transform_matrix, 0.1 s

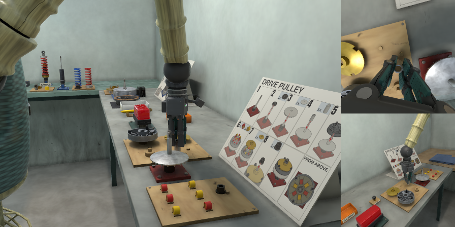R 626 -123 863, 0 -1 -100, -70 -71 1, 17. Camera 122 -948 1186, 49 84 -23, 87 -50 0
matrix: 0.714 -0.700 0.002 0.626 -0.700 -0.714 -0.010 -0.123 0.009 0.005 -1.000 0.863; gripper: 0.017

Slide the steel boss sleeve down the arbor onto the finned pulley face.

matrix: 0.713 -0.701 0.002 0.615 -0.701 -0.713 -0.009 -0.135 0.008 0.006 -1.000 0.892; gripper: 0.009
